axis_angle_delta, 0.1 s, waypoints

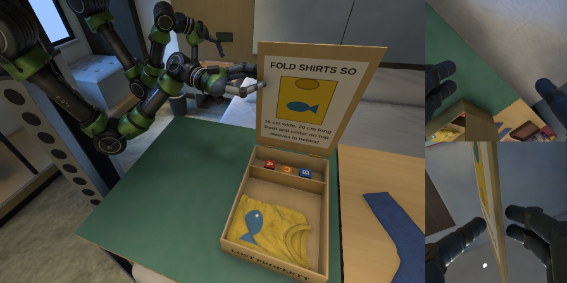R 690 -225 352, 99 -12 5, 11 97 20, 20, tips 0 -19 145, 12 18 146, -12 18 147. L 548 121 274, 42 0 -91, 79 50 37, 84, tips 0 51 145, 12 -50 147, -12 -50 147. Base. Camera 603 -748 607, -7 75 -66, 100 3 -7

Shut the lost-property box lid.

right position: -1.3 -3.4 -1.0; rotation: 0.90 -0.24 -0.36 8.7; gripper: 1.9; thumb: 0.0 0.0 0.0; index: 0.0 0.0 0.0; middle: 0.0 0.0 0.0
left position: 0.0 -0.1 0.0; rotation: 0.27 0.40 -0.88 0.9; gripper: 8.4; thumb: 0.0 0.0 0.0; index: 0.0 0.0 0.0
base: 0.0 0.0 0.0
